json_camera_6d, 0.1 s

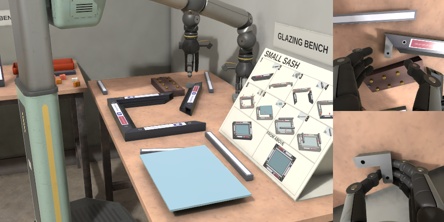R 325 -67 1670, 1 94 34, 11 -34 93, 16, tips 0 -20 144, 23 13 146, 0 14 146, -23 12 146. L 110 -182 1792, 1 93 36, -15 36 -92, 67, tips 0 43 145, 23 -41 146, 0 -42 146, -23 -41 146. Base. Camera 548, -1 -94 -35
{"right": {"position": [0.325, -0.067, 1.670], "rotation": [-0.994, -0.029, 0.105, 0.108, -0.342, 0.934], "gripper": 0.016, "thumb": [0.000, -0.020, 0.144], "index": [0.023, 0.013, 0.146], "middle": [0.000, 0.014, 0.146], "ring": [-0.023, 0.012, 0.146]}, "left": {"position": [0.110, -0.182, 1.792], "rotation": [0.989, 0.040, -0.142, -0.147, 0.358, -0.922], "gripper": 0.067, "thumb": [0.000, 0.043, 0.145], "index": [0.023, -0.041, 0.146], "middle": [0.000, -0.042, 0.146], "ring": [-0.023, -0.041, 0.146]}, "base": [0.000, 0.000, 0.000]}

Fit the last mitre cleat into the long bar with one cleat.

{"right": {"position": [0.325, -0.067, 1.670], "rotation": [-0.994, -0.029, 0.105, 0.108, -0.341, 0.934], "gripper": 0.001, "thumb": [0.000, 0.000, 0.136], "index": [0.023, 0.003, 0.143], "middle": [0.000, 0.003, 0.142], "ring": [-0.023, 0.002, 0.142]}, "left": {"position": [0.110, -0.182, 1.792], "rotation": [0.990, 0.039, -0.138, -0.143, 0.358, -0.923], "gripper": 0.068, "thumb": [0.000, 0.044, 0.145], "index": [0.023, -0.042, 0.146], "middle": [0.000, -0.042, 0.146], "ring": [-0.023, -0.042, 0.146]}, "base": [0.000, 0.000, 0.000]}
